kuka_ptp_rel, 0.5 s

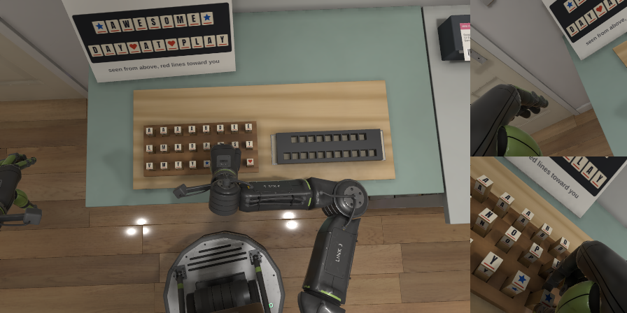R joints 74 34 -70 119 45 -103 81, 471 -108 59, -1 0 -100, 99 -17 -1, 6, tips 15 31 125, 16 60 126, 6 44 74, -10 40 65, -21 39 59. L joints 94 62 -57 106 77 -97 38, 481 313 243, 0 0 -100, -100 0 0, 96, tips 15 12 123, 21 -106 124, 4 -106 125, -13 -107 122, -28 -104 102. Torso joints 291. Base. Camera 329 -125 1060, 15 -3 -99, -20 -98 -1

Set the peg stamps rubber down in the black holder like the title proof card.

R: PTP_REL {A1 12.79, A2 6.49, A3 -0.58, A4 0.31, A5 13.26, A6 1.00, A7 -2.24}
R: GRIP(0.0)
R: SET_thumb({thumb_x 0.9, thumb_y 6.0, thumb_z -2.3})
R: SET_index({index_x 1.1, index_y -4.7, index_z -1.7})
R: SET_middle({middle_x 0.1, middle_y 0.2, middle_z -4.1})
R: SET_ring({ring_x 0.1, ring_y -0.1, ring_z -4.2})
R: SET_little({little_x 0.6, little_y 0.1, little_z -2.8})
L: PTP_REL {A1 0.84, A2 -0.15, A3 -0.56, A4 -0.23, A5 0.27, A6 -0.14, A7 0.05}
SET_torso({t1 -2.4})
